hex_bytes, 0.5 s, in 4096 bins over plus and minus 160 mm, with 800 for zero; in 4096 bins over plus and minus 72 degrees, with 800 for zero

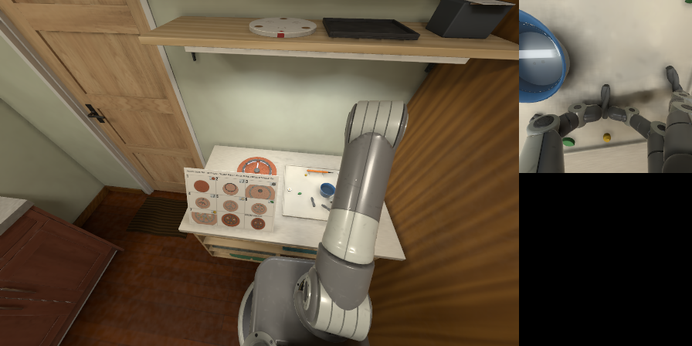R 448 827 447, 12 99 -3, 97 -12 -21, 7, tips 0 -17 158, 30 114 166, 0 13 160, -30 117 163. Base. Camera 1703, 0 77 63, 100 0 0

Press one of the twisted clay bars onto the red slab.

802816748800800800FFF8008008008007E58188008008008007AE837800800800
